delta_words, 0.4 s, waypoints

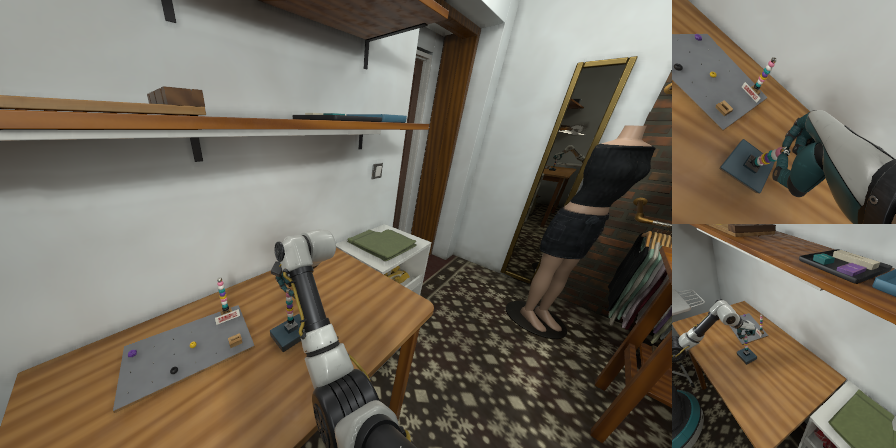R -124 465 546, 0 100 0, -74 0 68, 3, tips 18 33 106, 19 58 107, 6 44 73, -10 40 65, -21 39 58. Base. Camera 628, 1 40 92, 100 -3 0

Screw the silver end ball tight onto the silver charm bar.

R near 1 cw 13 close 3t502517491i503484491m501500496r500500496l501501497 B500500500
